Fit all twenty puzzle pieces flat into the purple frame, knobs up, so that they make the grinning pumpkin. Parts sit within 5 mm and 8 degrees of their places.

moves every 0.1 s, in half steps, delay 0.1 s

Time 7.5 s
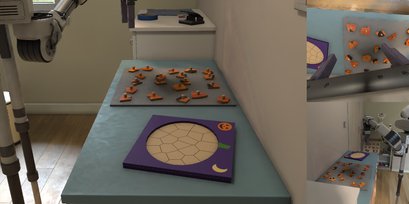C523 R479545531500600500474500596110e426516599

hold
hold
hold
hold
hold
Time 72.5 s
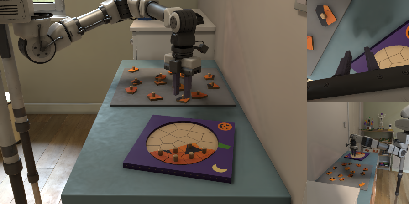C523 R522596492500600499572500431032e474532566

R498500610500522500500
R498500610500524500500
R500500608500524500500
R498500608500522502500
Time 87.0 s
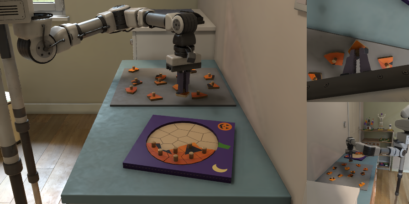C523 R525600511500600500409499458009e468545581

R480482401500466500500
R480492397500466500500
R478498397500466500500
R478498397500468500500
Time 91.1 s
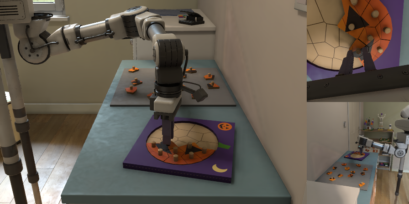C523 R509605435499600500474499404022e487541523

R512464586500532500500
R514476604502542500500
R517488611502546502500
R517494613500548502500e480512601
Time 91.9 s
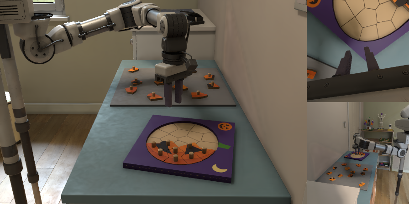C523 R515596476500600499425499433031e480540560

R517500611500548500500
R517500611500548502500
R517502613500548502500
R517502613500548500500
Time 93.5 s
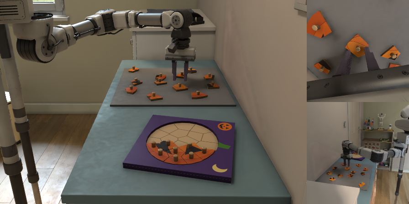C523 R526602548499600499402500522031e451552599

R500526498502500500500
R500528500
R500522500
R500512500
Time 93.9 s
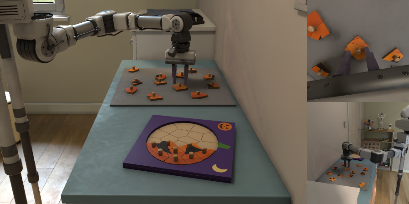C523 R526606548500600500402500522031e451553599

hold
hold
R500500500500500498469
R500502500
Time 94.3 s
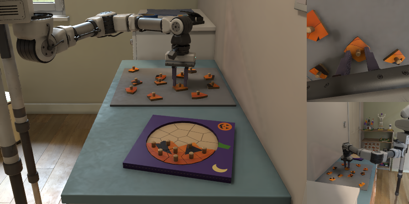C523 R526608548500600500402500522031e451554599

R500502500500500500500
hold
hold
hold
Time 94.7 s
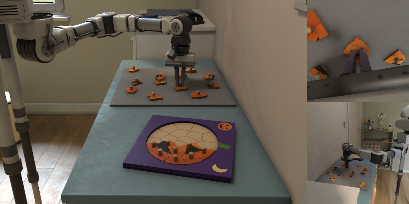C523 R526608548500600500402500522010e451554599

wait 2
R500482498
R502464490
R503452470500494500500
R504452446500488500500
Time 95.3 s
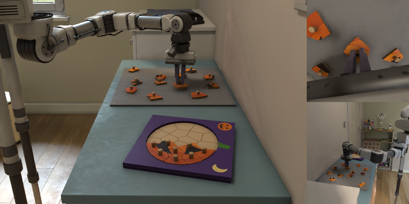C523 R526605547500600500402500522009e451552599

R507460420500482500500e542480462
R508470400500478500500e552482452
R510482392500476500500e558488444
R510492390500474500500e558488438
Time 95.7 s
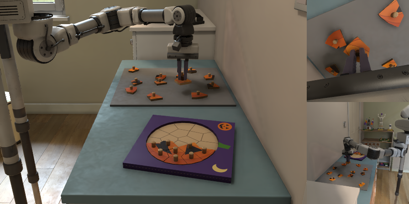C523 R527596532500600500400500510009e460547591

R510500390500474500500
R510500390500474500500
R510498390500474500500
R512500389500474498500
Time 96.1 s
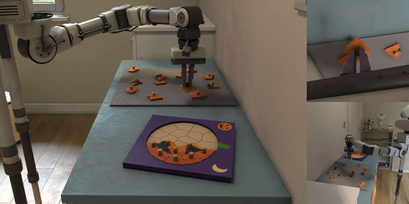C523 R529595508499600501400499491009e472545577

R512500389500474498500
R510500390498474500500
R509500388498476500500
R510500390500476498500
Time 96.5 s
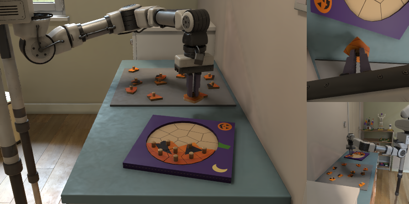C523 R531595484499600501404499472009e481543559

R510500390500474498500
R510500390500474500500
R510506390500474500500
R510512392500476498500
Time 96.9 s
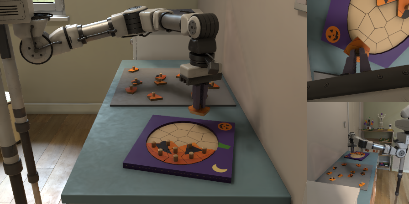C523 R533595461499600501411499454009e487543537

R510520404498478498500
R509528420498482498500
R506534446500486500500
R503534466500492500500
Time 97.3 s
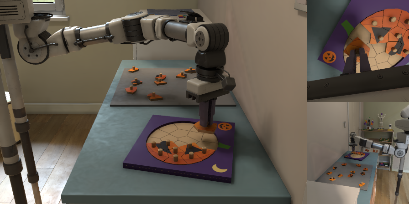C523 R534599440499600500420499440009e487546516

R503526484
R502516496
R500508500
hold
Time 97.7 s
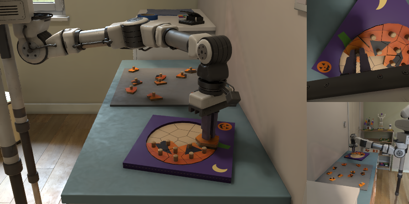C523 R535605435499600500422499437009e487549511

R500500500500498500500
hold
R500500500500500500500
hold
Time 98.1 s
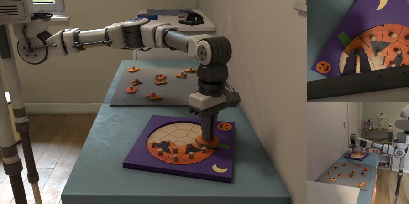C523 R535605435499600500422499437009e487549511

R498504502
R498508502
R500510502
R502510500
R500510500
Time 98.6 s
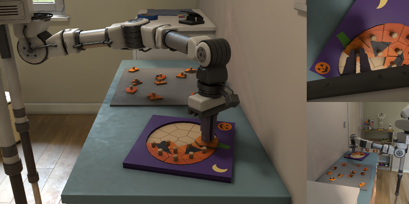C523 R535607435499600500422499437009e488550512

R500510500
hold
hold
R500502500500500500512
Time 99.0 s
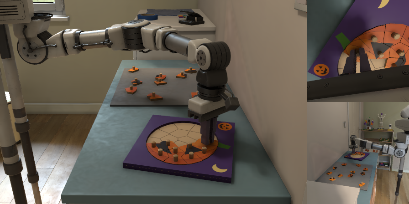C523 R535608435499600500422499437009e488551512

hold
hold
hold
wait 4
R500482502
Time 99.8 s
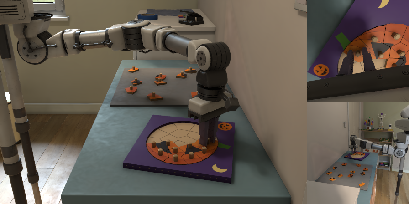C523 R535609435499600500422499437021e488551512

R498464510
R493454530
R486456555500502500510
R483462579500504500500
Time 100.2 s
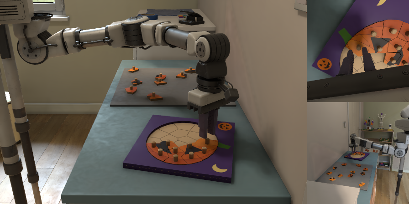C523 R534603438499600500422499437021e488547515

R480472595500504500500
R476484603500504502500
R474494605500506502500
R474500605e480500603
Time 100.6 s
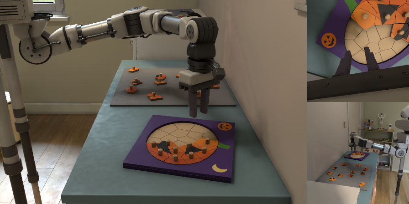C523 R530596457499600500421500439031e487543536

R476500605500506500500e474504601
R476502605
R476502605500506502500
R474500605
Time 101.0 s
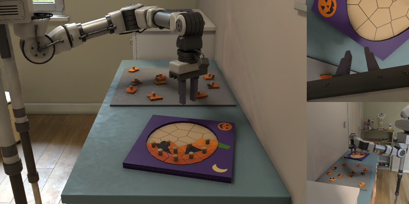C523 R525596480500600500418500442031e481543559

R476500605500506502500
R476500605500506500500
R476502605
R476500605502504500500
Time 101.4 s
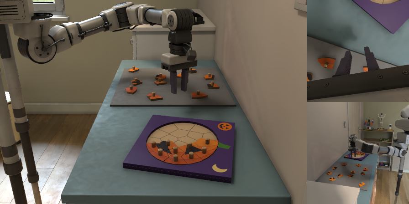C523 R520596502500600499416499446031e470543578

R476500605502506502500
R476500605500506502500
R476500605500506500500
R476500605500504500500e428516557
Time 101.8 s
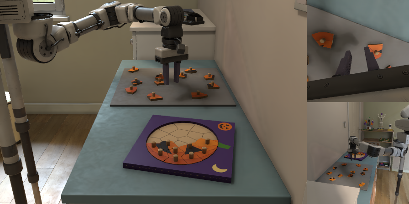C523 R515596525500600500414500449031e456544593

R476502605500504502500
R476506605500506502500
R476510603500506500500
R480516591
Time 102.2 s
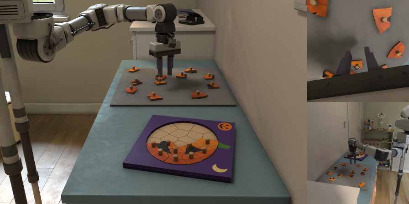C523 R510596547500600499412499452031e441547604

R485522573
R490524546
R493520524
R498512510
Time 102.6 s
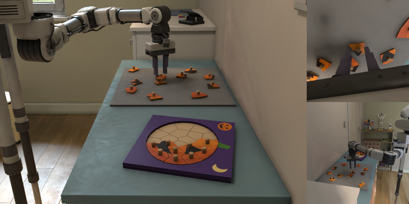C523 R507601563500600499411499454031e430550610

hold
hold
hold
R498514498
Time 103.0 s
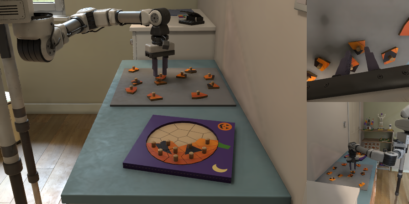C523 R506602564500600499411500454031e429551610

R498526500
R498530500
R500522500500500500468
R500514500
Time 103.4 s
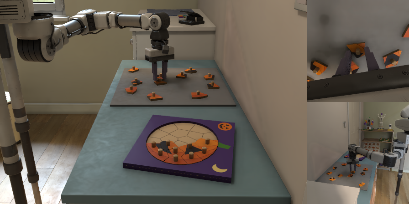C523 R506607564500600499411500454031e429553611

hold
hold
hold
hold
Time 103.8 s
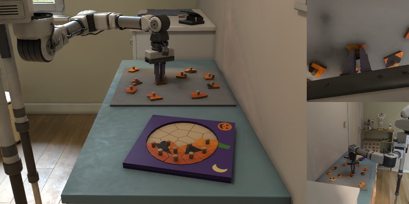C523 R506608564500600499411500454010e429554611

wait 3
R500482496
R502464490
R503452470
R506452444
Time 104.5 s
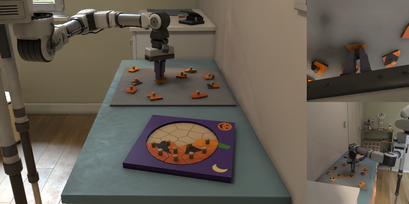C523 R506604563500600499411500454010e429552610

R509460418500498500500
R510470400
R510484392500496500500
R509494388
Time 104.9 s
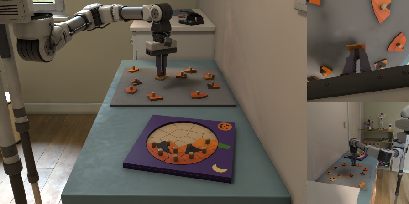C523 R508596547500600500412500453010e439546605

R511498387500498500500
R512500389500498500500e576494443
R512500389500496500500e574498439
R512500389
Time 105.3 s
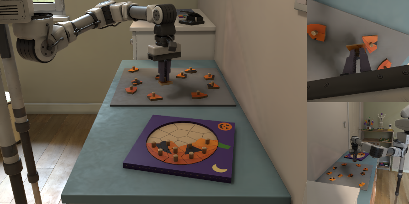C523 R510595523500600500413500451010e455543594

R511500387500496500500
R509500388
R512500389498498498500
R512500389498496498500
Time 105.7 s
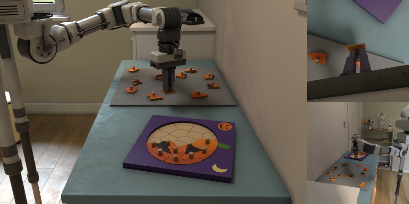C523 R512595499499600501414499449010e469541578

R512500389
R511500387500498500500
R512500389500498500500
R512500389500496498500
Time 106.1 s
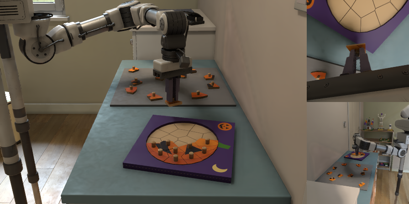C523 R514595476499600500415499447010e480540559

R512506389
R512512391500498498500
R510522404500498500500
R507528420498498500500
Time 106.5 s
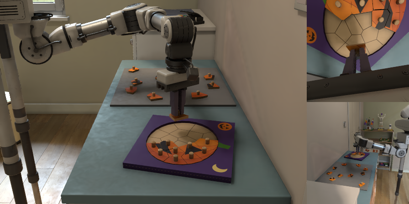C523 R517596452499600501417500445010e486541537

R506532444
R505532464
R503526484
R500518494
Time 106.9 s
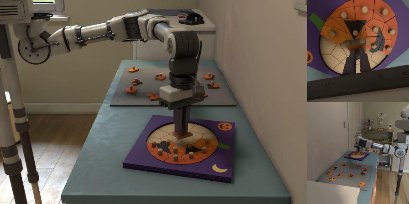C523 R518603439499600500417499444010e488545524

R500508500500498500500
hold
hold
hold
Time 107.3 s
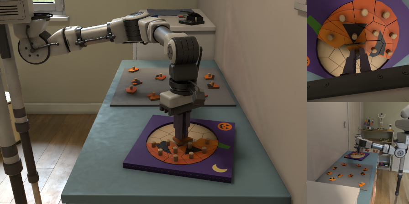C523 R518605438499600500418499443010e488546523

R502502500
R502506500
R500510500
R500510500
R500510500
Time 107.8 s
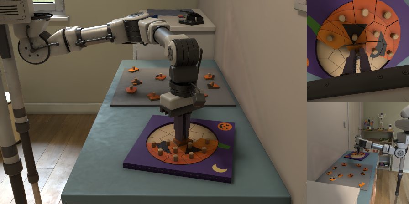C523 R518607438499600500418499443010e488547523

R498510500
hold
R500502500
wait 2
R500500500500500498512
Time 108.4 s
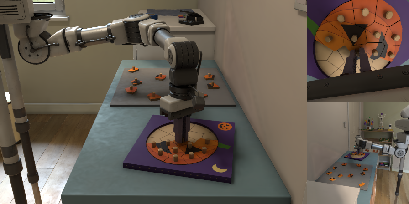C523 R518608438499600500418499443010e488547523

hold
hold
hold
hold
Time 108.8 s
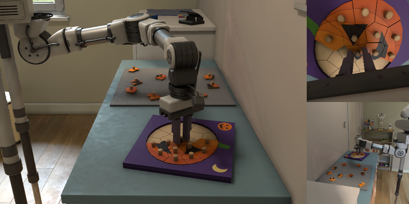C523 R518608438500600500418500443022e488547524

hold
R500484502
R500466510
R503454534
R504454558500502500510
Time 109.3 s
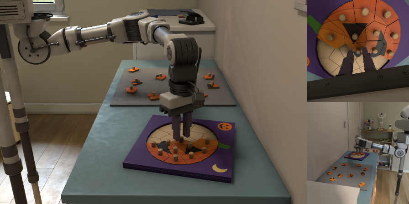C523 R518605439500600500418500443022e488545524

R507464584500504502500
R508474600500506502500
R510486610500506500500
R509494612500506500500
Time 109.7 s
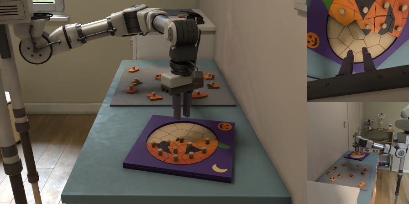C523 R519597455500600500416500446025e486541539

R509498612500506502500e474508593
R510500610500506502500
R510502610500506500500
R509502612502506500500
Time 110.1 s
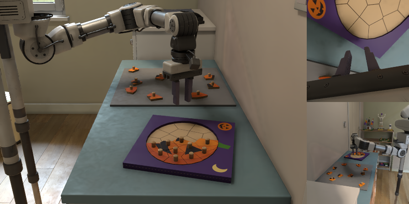C523 R522596479500600499414499449032e480542560

R509500612502506500500
R511500612500506502500
R511500612500508502500
R511500612500506500500
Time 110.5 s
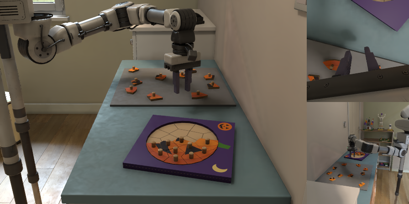C523 R524596503500600499411500453032e471543577

R508500610502506500500
R508500610502506500500
R510500610500506500500
R511500612500506500500
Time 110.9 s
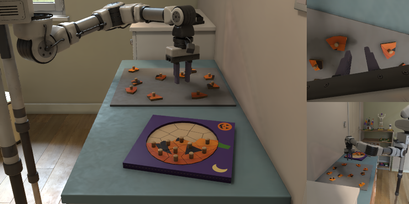C523 R526596526500600500409500458032e461544589

R511500612500506500500
R510500610500506500500
R510500610502506500500
R511500612502506500500
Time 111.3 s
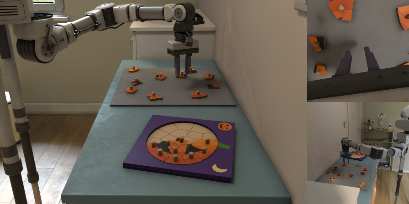C523 R528596550500600499407499462032e451546598

R509504612500506500500
R508510608500506500500
R508518596
R507522576502502500500
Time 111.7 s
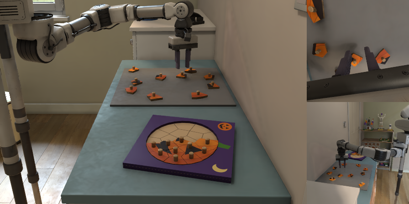C523 R530597574500600499406500466032e445547602

R504524550
R503520526
R502512510
hold
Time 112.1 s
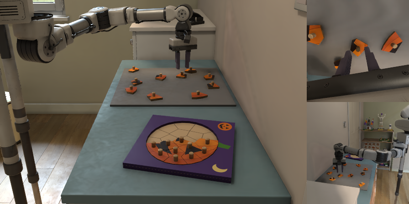C523 R531602586500600499406500467032e443550604

hold
hold
R498516500
R496530500
R498532500498500500500
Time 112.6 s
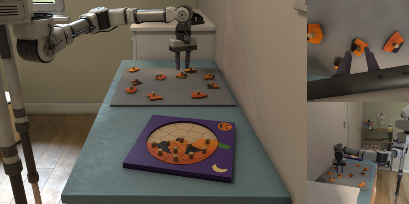C523 R531603586500600500406500467032e443551604

R500522500498502500468
R500512502
R500506500
hold
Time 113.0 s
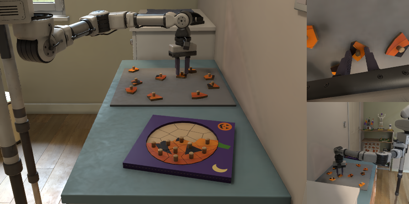C523 R531608586500600499405499468023e442553604

hold
hold
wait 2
R498484498
R498466492500498500500
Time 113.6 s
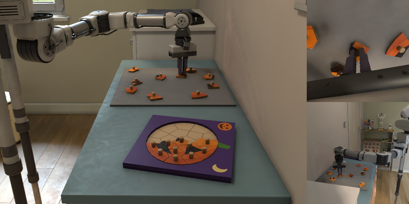C523 R531608586500600499405499468009e442553604

R495452472e500484498
R490448448500496500500
R483458423500494500500
R478468405500492500500
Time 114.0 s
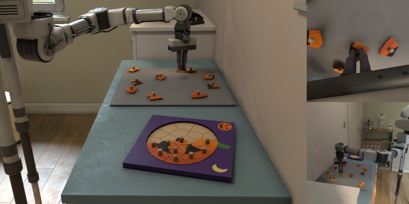C523 R530600580500600499406500466009e443550604

R478482395500492502500
R478490393500492502500
R476498393498492500500
R476500393498492500500
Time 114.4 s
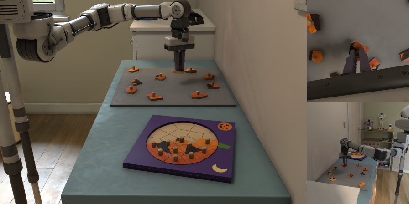C523 R525595559500600500408500461009e446546601

R478500393500492500500
R478500393500492500500
R476500393498492500500
R476500393498492500500
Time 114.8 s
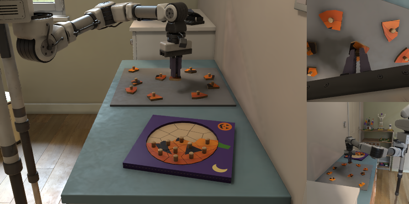C523 R520595536500600500411500455009e453544596

R478500393500492500500
R478500393500492500500
R478500393498492500500
R478500393498492500500
